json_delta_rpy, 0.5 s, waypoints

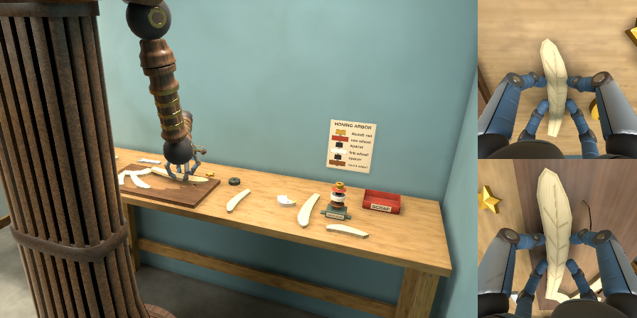R 538 -41 906, -3 9 -100, -73 68 8, 65, tips 0 -45 177, 45 1 179, 1 40 178, -42 -1 178. L 521 469 883, 0 0 -100, -71 71 0, 57, tips 0 38 178, 40 -2 178, 1 -38 178, -37 1 178. Base. Camera -871 -900 1664, 86 34 -38, 37 -93 0

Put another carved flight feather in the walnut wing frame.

{"right": {"position": {"x": -0.2, "y": -1.8, "z": -3.4}, "rotation": {"roll": -1.6, "pitch": -0.1, "yaw": 0.0}, "grip": 0.26, "thumb": {"thumb_x": 0.0, "thumb_y": 4.0, "thumb_z": -1.3}, "index": {"index_x": -7.5, "index_y": -5.0, "index_z": -2.6}, "middle": {"middle_x": -2.8, "middle_y": -3.0, "middle_z": -1.3}, "ring": {"ring_x": 3.3, "ring_y": 3.9, "ring_z": -1.1}}, "left": {"position": {"x": -0.2, "y": 0.0, "z": 0.5}, "grip": 0.21, "thumb": {"thumb_x": 0.0, "thumb_y": -5.1, "thumb_z": -2.2}, "index": {"index_x": -7.0, "index_y": 4.9, "index_z": -2.1}, "middle": {"middle_x": -1.1, "middle_y": 4.3, "middle_z": -1.8}, "ring": {"ring_x": 4.5, "ring_y": -2.0, "ring_z": -2.4}}, "base": {"forward": 0.0, "left": 0.1, "turn_left": 0.0}}
